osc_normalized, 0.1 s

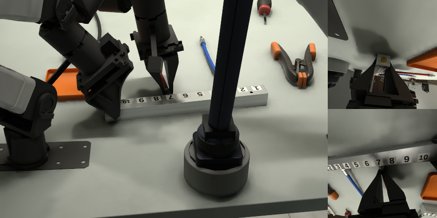R 215 66 22, 3 -15 -99, -14 98 -16, 10. L 165 166 17, 8 -62 -78, 99 13 0, 30. Camera -638 103 578, 82 -3 -58, -4 -100 -1

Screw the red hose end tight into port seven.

[0.000, 0.000, 0.000, 0.011, 0.002, 0.000, 1.00, 0.000, 0.000, 0.000, 0.000, 0.000, 0.000, 0.47]
